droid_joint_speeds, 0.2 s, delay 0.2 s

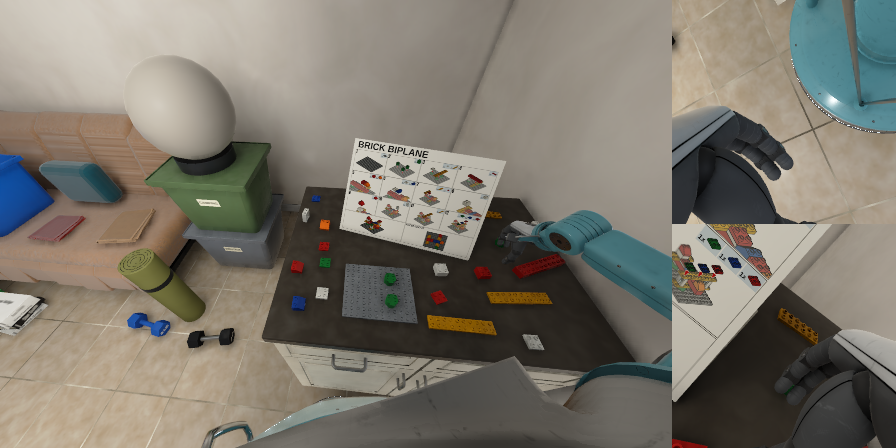R joints -30 64 22 102 40 -55 47, 358 -581 980, -1 1 -100, 81 -58 -1, 52, tips 15 13 124, 21 80 125, 4 80 125. L joints -17 6 -7 30 0 -17 7, -75 280 557, -69 6 -72, -73 -3 69, 52, tips 15 -13 124, 21 -80 125, 4 -80 125. Torso joints 442. Base. Head -14 47. Camera 107 -20 1499, 66 -17 -73, -25 -97 0

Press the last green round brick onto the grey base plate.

[1.38, -0.26, -0.93, -0.99, -0.24, -0.07, -0.06, 0.45, 0.000, 0.000, 0.000, 0.000, 0.000, 0.000, 0.000, 0.000, 0.000, 0.00, 0.00, 0.00, 0.00, 0.00, 0.00, 0.00, 0.46, 0.000, 0.000, 0.000, 0.000, 0.000, 0.000, 0.000, 0.000, 0.000, 0.000, 0.000, 0.000, 0.00, 0.00, 0.00]
